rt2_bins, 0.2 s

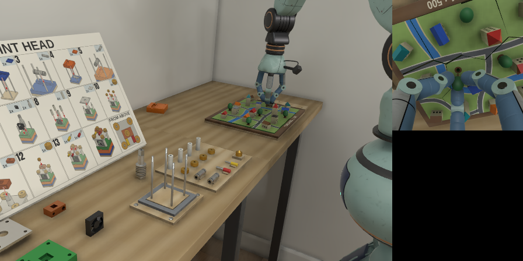R 368 -293 57, 0 0 -100, 71 70 0, 12, tips 0 -14 147, 12 7 147, -12 7 146. Base. Camera 10 850 380, 45 -82 -36, -86 -50 7

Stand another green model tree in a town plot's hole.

0 128 128 124 128 128 130 255 128 128 128 128 128 128 128 128 128 128 128 128
